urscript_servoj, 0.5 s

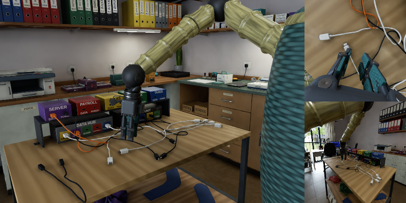R joints 126 30 43 115 -75 -51 49, 690 -105 70, 12 4 -99, 33 -94 0, 32. Torso joints 608. Base. Camera 132 565 398, 54 -81 -23, -84 -55 -2
servoj([2.2073, 0.5301, 0.7481, 2.0019, -1.3114, -0.8874, 0.8537])
rq_move(182)
set_torso([0.608])
set_base([0.000, 0.000, 0.0000])

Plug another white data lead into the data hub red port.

servoj([2.1502, 0.5945, 0.8393, 1.9999, -1.2798, -0.9399, 0.2170])
rq_move(123)
set_base([0.000, 0.000, 0.0003])
